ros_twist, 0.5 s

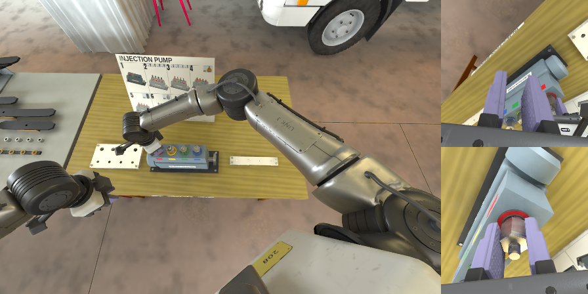R 555 44 182, 0 0 -100, 100 8 0, 26. L 424 204 319, 0 0 -100, 100 -2 0, 20. Base. Camera 207 -33 790, 31 -21 -93, -57 -82 0

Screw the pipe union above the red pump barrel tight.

right_twist: {linear: {x: 0.000, y: 0.000, z: 0.000}, angular: {x: -0.02, y: -0.01, z: 0.91}}
right_gripper: {position: 0.038}
left_twist: {linear: {x: 0.000, y: 0.000, z: 0.000}, angular: {x: 0.00, y: 0.00, z: 0.00}}
left_gripper: {position: 0.020}
cmd_vel: {linear: {x: 0.000, y: 0.000}, angular: {z: 0.000}}
